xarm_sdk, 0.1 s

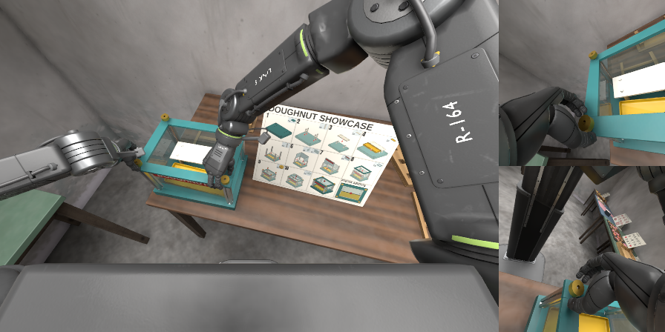R 362 71 209, 0 0 -100, -82 57 0, 35, tips 12 16 105, 20 63 106, 5 63 106, -8 34 55, -18 33 50. L 418 334 207, 0 0 -100, -92 -39 0, 35, tips 13 -15 105, 20 -62 105, 5 -63 105, -8 -34 56, -18 -33 50. Base. Head 0 58. Camera 122 2 667, 52 0 -85, 0 -100 0
right.set_servo_cartesian([361.6, 70.9, 208.7, -179.9, 0.1, -125.1])
right.set_gripper_position(366)
right.move_thumb(12.4, 15.5, 104.8)
right.move_index(20.3, 62.6, 105.7)
right.move_middle(5.2, 63.1, 105.5)
right.move_ring(-8.0, 34.2, 55.4)
right.move_little(-17.9, 33.0, 49.8)
left.set_servo_cartesian([417.9, 333.9, 206.8, 180.0, 0.0, -67.3])
left.set_gripper_position(369)
left.move_thumb(12.7, -15.3, 104.7)
left.move_index(19.7, -62.4, 105.1)
left.move_middle(5.1, -63.3, 104.9)
left.move_ring(-8.1, -34.2, 55.8)
left.move_little(-17.5, -33.1, 50.2)
base.move(0.0, 0.0, 0.0)
head.move(0.0, 58.3)

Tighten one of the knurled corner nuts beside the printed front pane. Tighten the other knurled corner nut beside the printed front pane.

right.set_servo_cartesian([361.5, 71.0, 208.1, -179.9, 0.1, -125.1])
right.set_gripper_position(364)
right.move_thumb(12.2, 15.5, 104.8)
right.move_middle(5.2, 62.9, 105.5)
right.move_ring(-8.0, 34.2, 55.5)
right.move_little(-18.2, 33.1, 49.3)
left.set_servo_cartesian([417.9, 333.9, 206.8, 179.9, 0.0, -67.3])
left.set_gripper_position(372)
left.move_thumb(12.9, -15.3, 104.7)
left.move_middle(5.1, -63.4, 105.0)
left.move_little(-17.3, -33.1, 50.3)
base.move(0.1, -0.1, 0.0)
